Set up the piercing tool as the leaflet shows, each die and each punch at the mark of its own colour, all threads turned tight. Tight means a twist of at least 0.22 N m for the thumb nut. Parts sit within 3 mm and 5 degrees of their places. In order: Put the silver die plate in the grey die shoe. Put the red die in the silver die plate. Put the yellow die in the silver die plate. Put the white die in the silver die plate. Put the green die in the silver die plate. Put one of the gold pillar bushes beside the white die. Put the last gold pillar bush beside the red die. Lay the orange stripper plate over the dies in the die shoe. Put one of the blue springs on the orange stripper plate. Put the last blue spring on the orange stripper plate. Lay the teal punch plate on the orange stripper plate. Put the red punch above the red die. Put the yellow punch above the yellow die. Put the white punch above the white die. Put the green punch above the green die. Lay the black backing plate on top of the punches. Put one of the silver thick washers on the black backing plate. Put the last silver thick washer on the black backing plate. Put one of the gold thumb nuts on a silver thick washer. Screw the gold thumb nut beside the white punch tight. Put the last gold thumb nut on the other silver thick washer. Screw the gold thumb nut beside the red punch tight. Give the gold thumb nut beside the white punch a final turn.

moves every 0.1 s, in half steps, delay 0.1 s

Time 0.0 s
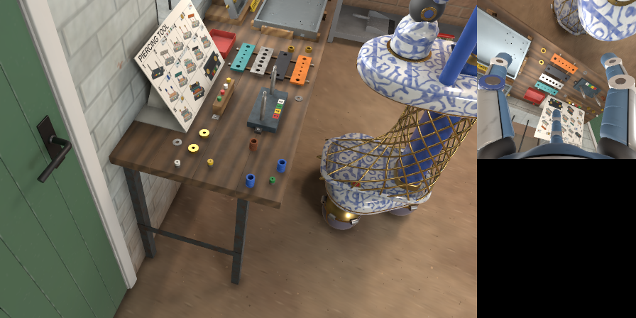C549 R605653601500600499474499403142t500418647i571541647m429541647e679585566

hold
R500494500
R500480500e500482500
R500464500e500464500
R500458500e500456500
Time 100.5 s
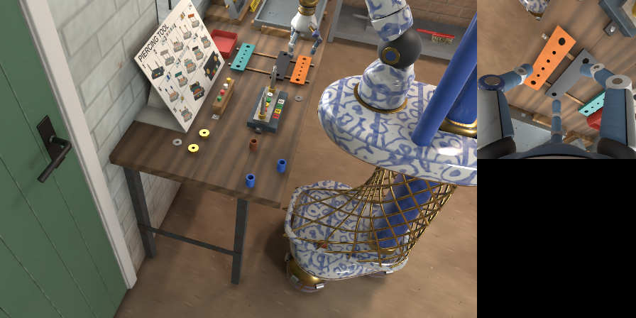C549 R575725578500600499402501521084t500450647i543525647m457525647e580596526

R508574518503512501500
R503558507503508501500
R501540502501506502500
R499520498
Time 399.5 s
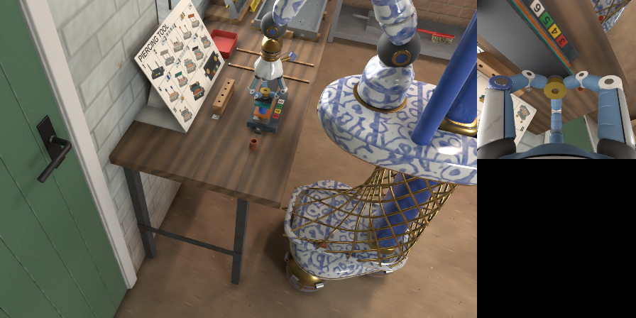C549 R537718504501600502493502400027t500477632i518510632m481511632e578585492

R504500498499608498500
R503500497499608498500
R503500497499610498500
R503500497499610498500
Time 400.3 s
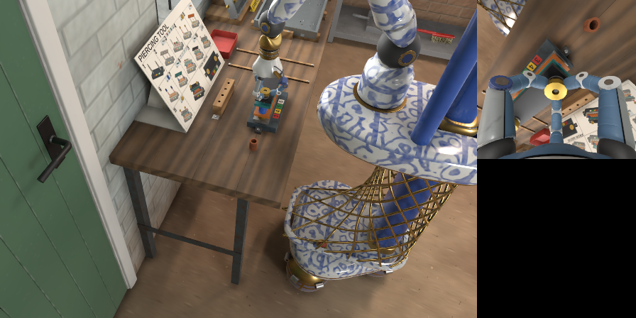C549 R537718504502600498401502517027t500478631i517511632m481511632e575587482

R504502494499608498500
R504502494499608498500
R504502494499608498500
R504502494499608498500
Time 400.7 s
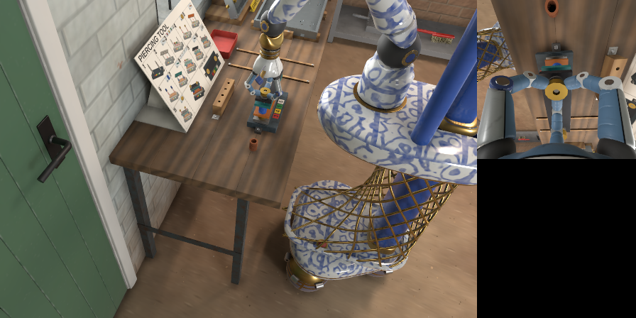C549 R537718505500600497446502584027t500479631i518511632m481512632e573589475

R504502494497608499500e493512462
R503502492497608499500
R503502492498608496500t500506497m512490492
R504504494498610496500
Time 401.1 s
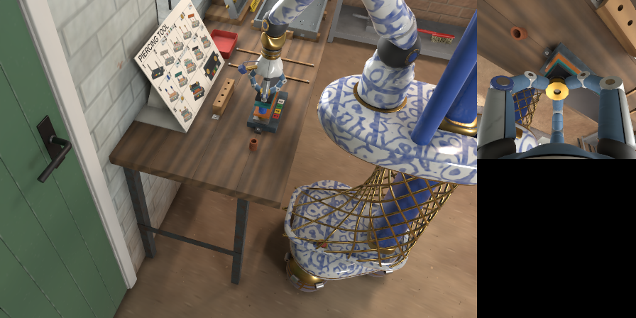C549 R537718505498600498536503593027t500479631i519511632m483513632e572592466

R503504492499610498500
R503504492499608498500i486494492m510490493e493524453
R503504492499608498500
R503504492498608496500
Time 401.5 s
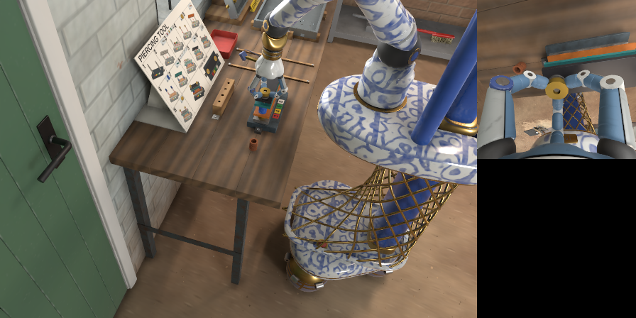C549 R537718505496600500589503545027t500478631i520511632m483512631e571596459

R504504494498600496500t500505497i488496494m507493495
R504504494499566498500t500502499i496499499m502498499
R503504492500528500500t500501500i500500501m500501500
R501504493499508498500t500499500i501501500m499501500
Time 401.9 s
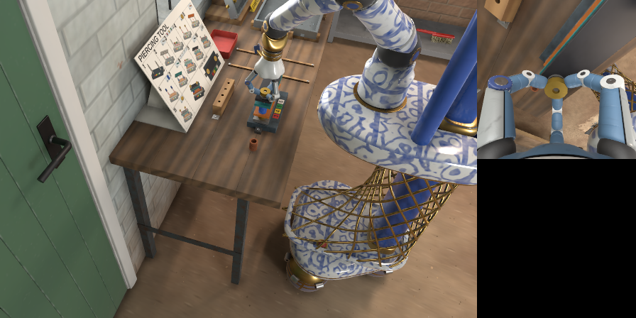C549 R537718505496600501599504485029t500476632i521510632m484512631e570600451

R502504495499494498500i500502500m498501500e499506492
R503502497500452500500t500498499i500502499m497502500
R503500497501410502500t500497499i501502499m496502500
R502500499501394502500m497502500
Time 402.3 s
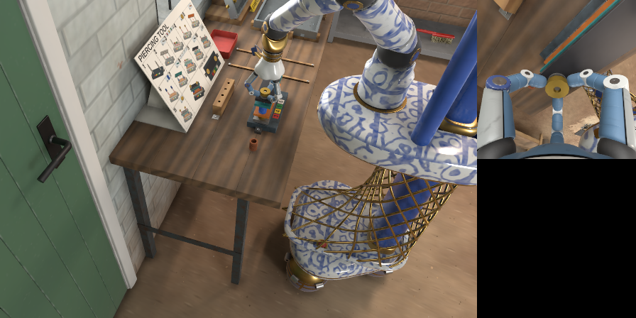C549 R537718504497600500600503509034t500474632i523513633m481513631e570600452

R498500501501390502500t500499500i501500499
R498498501501390502500
R500498500501392502500i500499500e505482537
R500498500501392502500i500498500
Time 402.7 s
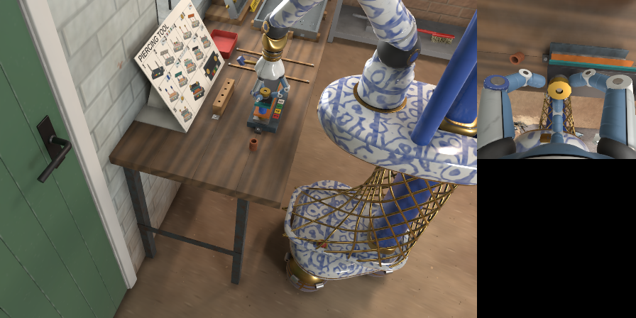C549 R537718504497600498560503580038t500473631i525514632m479515631e571594462

R500500500501392502500
R501500502501392502500i499498500
R499498503501392502500i499500500
R498498501500392500500m499500500
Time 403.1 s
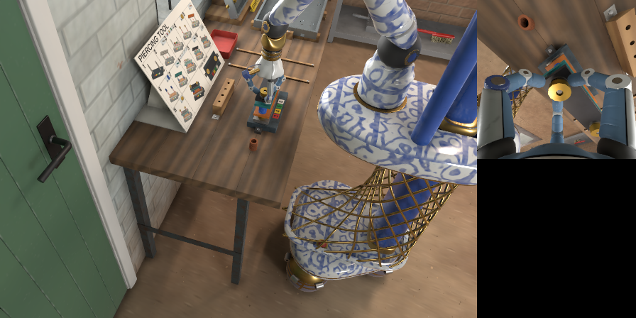C549 R537718504499600497481502598038t500473631i525513632m479515631e572591470

R498498501500392500500m499500500e502494525
R500498500501392502500
R500500500501392502500
R500500500500392500500
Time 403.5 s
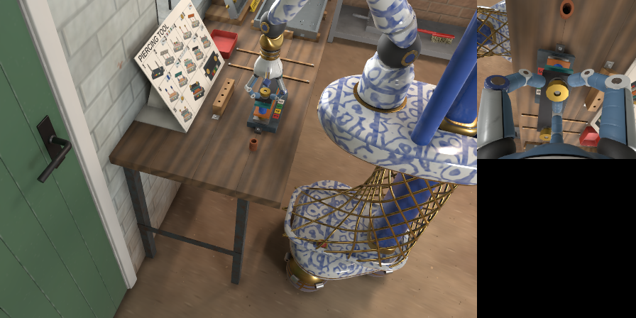C549 R537718504501600498415502552039t500473631i524513632m477515632e574589477

R500498500500392500500
R500498500501392502500
R500500500501392502500
R500500500501392502500e505496517
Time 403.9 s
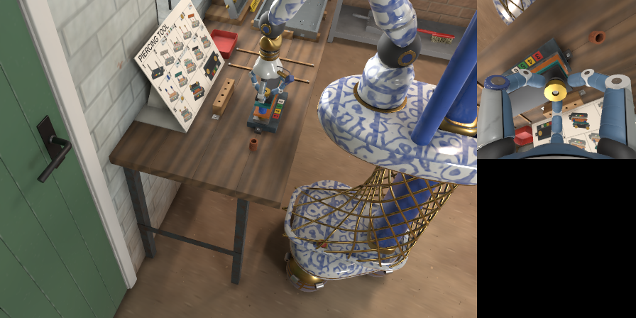C549 R537718504502600499404502471039t500473631i524513632m477515632e575587483

R500500500501392502500t500500501m500500501
R501500502502392499500m499499501
R501498502502392499500t500499501
R500498500501392502500i500501500
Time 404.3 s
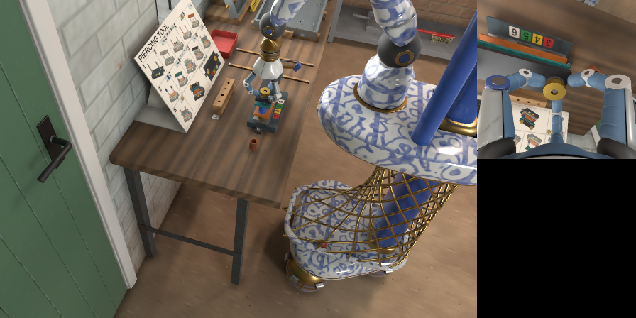C549 R537718504502600502457502410039t500473632i524513632m477514632e576586488

R501500502501392502500
R501500502503394501500
R500500500502394499500t500503500i498499500m502498500
R500498500500392500500t500505500i496498500m504497500
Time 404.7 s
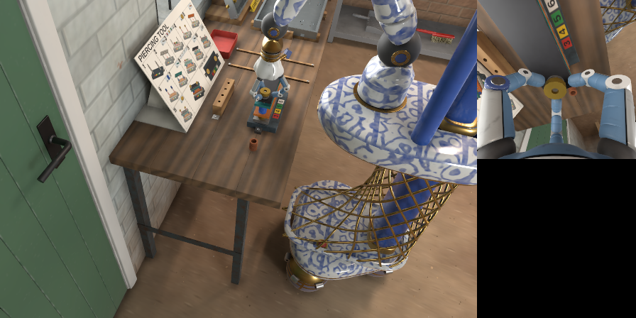C549 R537718504500600503547503412039t500472632i524514632m477514633e579585495

R501498502500400500500t500505500
R501500502501438502500t500499500i496498500m504498500
Ri496498500m504498500
R502500499500498500500t500499500i498499500m501500500
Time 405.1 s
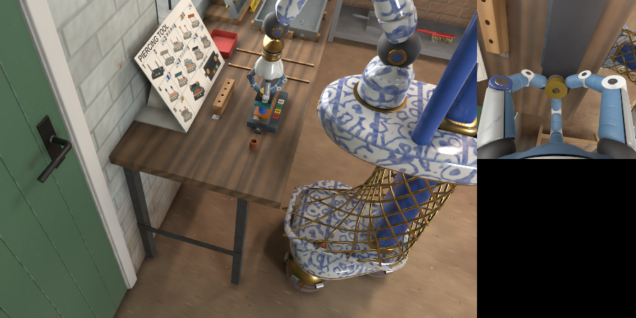C549 R537718504498600502583503444032t500475633i520512632m480511633e580585499

Rt500504499i496498498m504498498
R500500500t500507497i492495495m508496495
R500500500500508500500t500510495i488493492m512493491
R500500500500546500500m512494492e495500478
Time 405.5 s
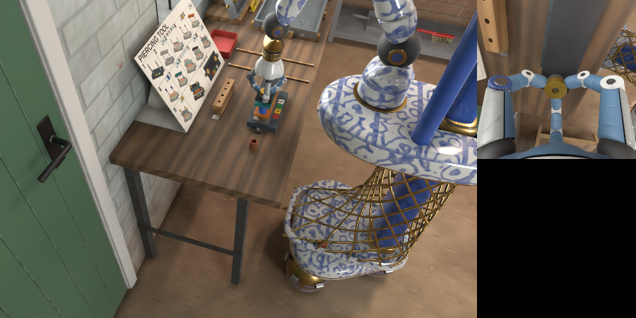C549 R537718504498600502582503443028t500476632i519511632m482510632e580585499

R500500500500588500500t500508496m511494493
R500498500499606498500t500506496i491495494m510495494
R500498500497608499500t500508496i489495493m510494493
R500500500500608500500i489495494
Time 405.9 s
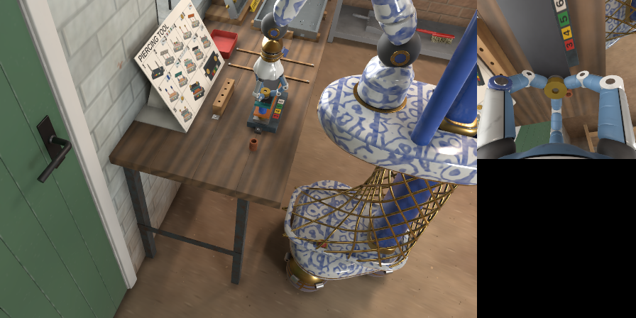C549 R537718504500600503531503405027t500477632i519510631m482510632e578585494

R502500499500608500500
R502498499500610500500t500507496e491504469
R502500499499608498500
R504500498499608498500
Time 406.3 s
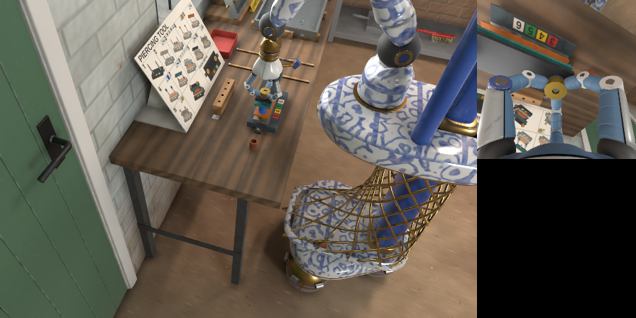C549 R537718504502600502450503413027t500477632i518511631m482510632e577586488

R504500498500608500500
R504500498500608500500e493506473
R504500498499608498500
R506500498499608498500
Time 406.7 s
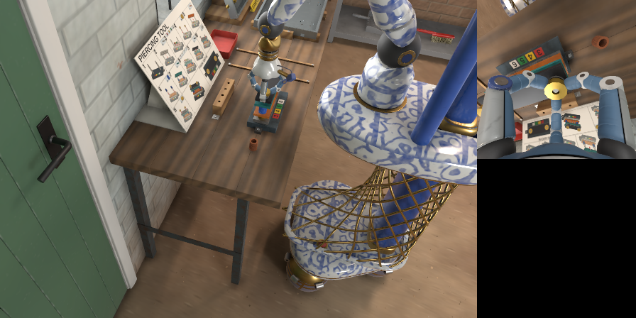C549 R537718505503600500402503478027t500477631i518511631m481511632e575587483

R505500496500608500500
R505500496499608498500e494506470
R507500495499608498500
R507500495499608498500t500506497i490493493m512493493
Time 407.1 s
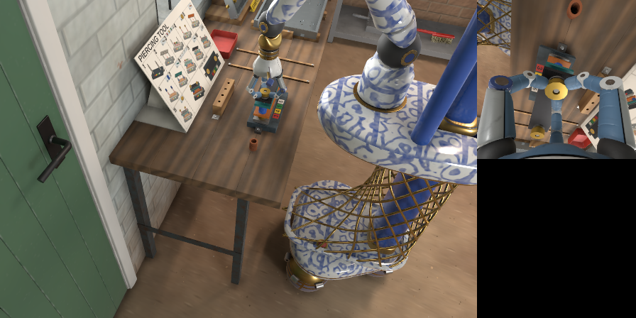C549 R537718505502600498418503558027t500478631i518512631m481511632e573589477

R506500493499608498500
R504502494499608498500e496512465
R504502494499608498500
R504502494499608498500
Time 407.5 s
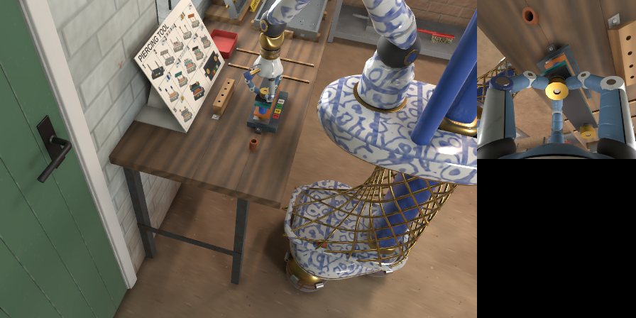C549 R537718505500600497488503599027t500479631i519512631m482512631e572591471

R506502493501608497500
R503502492501608497500e496518454
R503502492499608498500i488494493
R503502492499608498500
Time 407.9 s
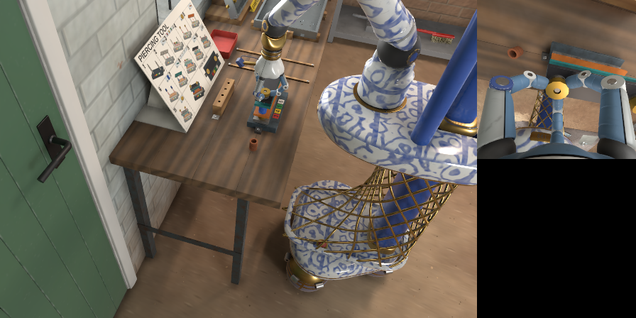C549 R537718505498600498566503575027t500478631i520511631m484512631e571594463

R503504492501608497500e493528451
R503504492501608497500
R503504492499602498500t500505498i490497495m506494496
R504502494499566498500t500502499i496499499m502498499
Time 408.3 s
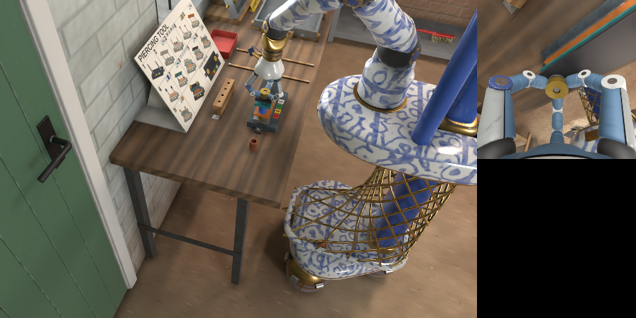C549 R537718505497600501600503503027t500477631i521510631m485511631e569599453

R502502495499528498500t500501500i500501500m499501500
Rt500500499i500501500
R503504497499492498500t500499500i500502500m498501500
R504504498500452500500t500498500i500502500m497501500e500492511
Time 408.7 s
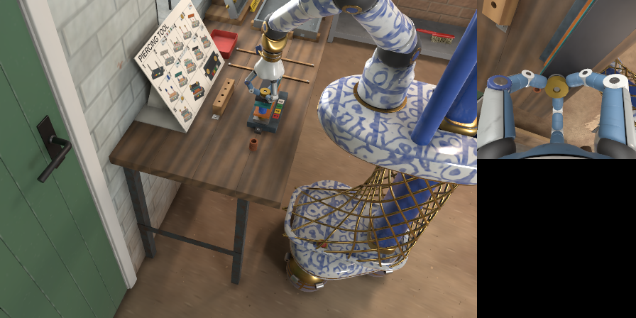C549 R537718504497600501598503481031t500476632i523511632m484512631e569602450

R504502498501412502500t500497500i501502500m497502500
R502500499501394502500
R501498502501390502500i502500499
R498498501501390502500
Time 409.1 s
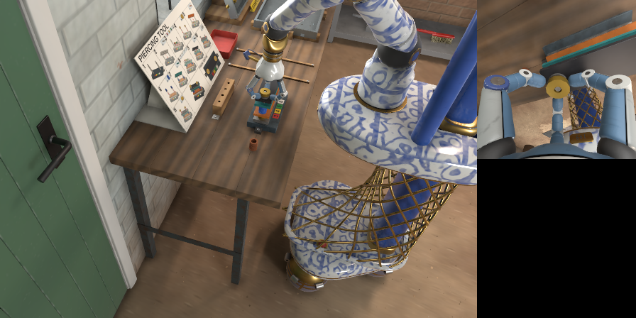C549 R537719504497600499589503545037t500473631i525514632m481514631e570598456

R498498501500390500500
R501498502500392500500e504486535
R500498500499392503500i499499500
R500498500499392503500
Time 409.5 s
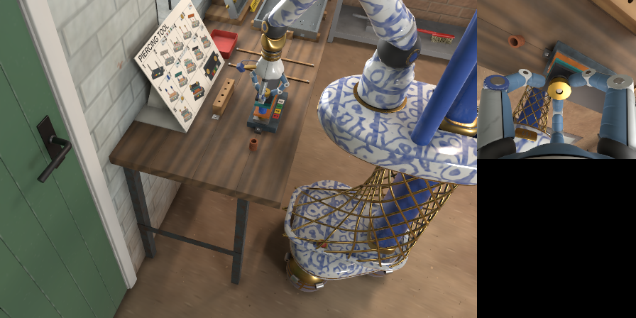C549 R537719504499600497515503599038t500472631i526514631m481514631e572592467

R499500503501392502500
R498500501500392500500t500501500i499500500
R500498500500392500500i498500500e502492525
R500498500501392502500
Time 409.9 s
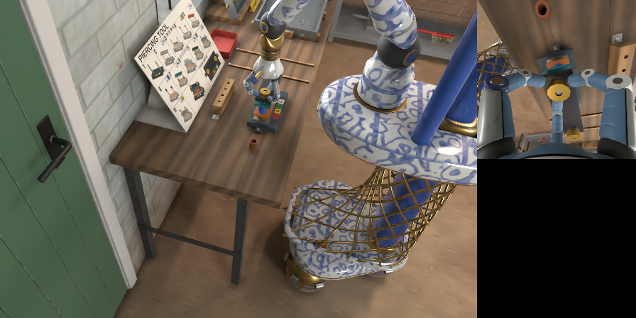C549 R537719504501600497446503584038t500473631i525513631m479514632e572590473

R498500501501392502500
R498500501500392500500
R499498498500392500500
R499498498500394500500m503499499
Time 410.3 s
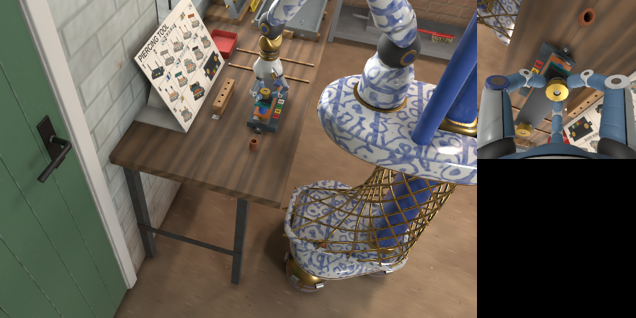C549 R537719504503600499401503516037t500473631i523513631m479514632e573588479

R500500500500392500500
R500500500500392500500e506496519
R502500499500392500500
R502500499501392502500m503499499
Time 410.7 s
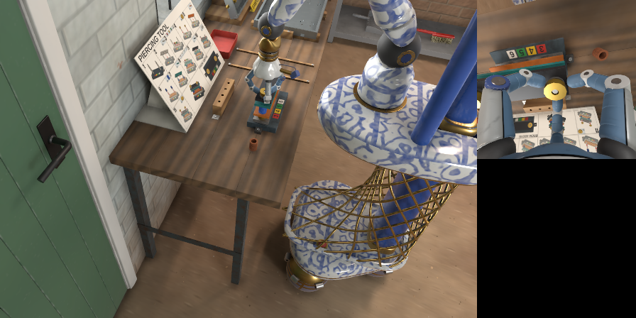C549 R537719504503600501422503438036t500473631i523513631m480514631e575587484

R501498502501394502500
R503498501500392500500
R501500502500392500500m501500499
R501500502500392500500
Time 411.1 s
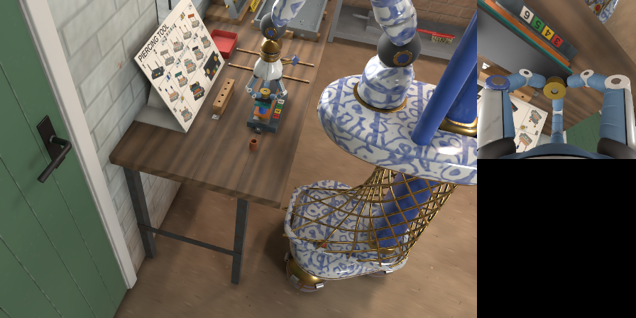C549 R537719504501600503494503400035t500473631i523513631m481514631e577586490

R502498499501394502500t500502501i499500501m498499501
R500498500501394502500t500505501i497499501e509498522
R501500502500400500500m497499502
R500500500500438500500t500499500i497498501
